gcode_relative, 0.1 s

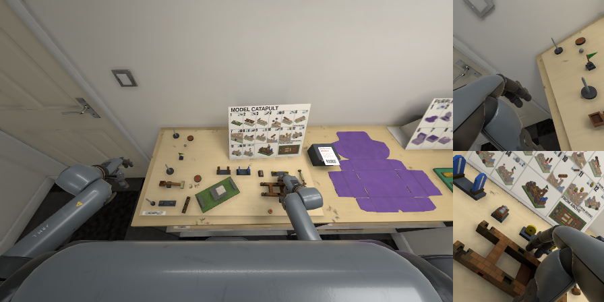R 391 -287 30, 1 0 -100, 100 -4 1, 84, tips 17 -3 124, 28 97 124, 6 97 125, -13 40 67. L 398 424 183, 0 0 -100, -97 -26 0, 81, tips 17 2 123, 28 -95 125, 6 -96 125, -13 -40 67. Base. Head 0 56. Camera 121 0 773, 56 0 -83, 0 -100 0

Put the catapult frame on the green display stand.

T1 G91 G1 X0.0 Y0.0 Z0.0 A0.0 B0.0 C0.0 S77.5
T1 M100 (thumb) -0.1 2.5 0.0
T1 M100 (index) -0.5 -3.5 0.0
T1 M100 (middle) 0.0 -2.6 0.0
T2 G91 G1 X0.0 Y0.0 Z0.0 A0.0 B0.0 C0.0 S81.8
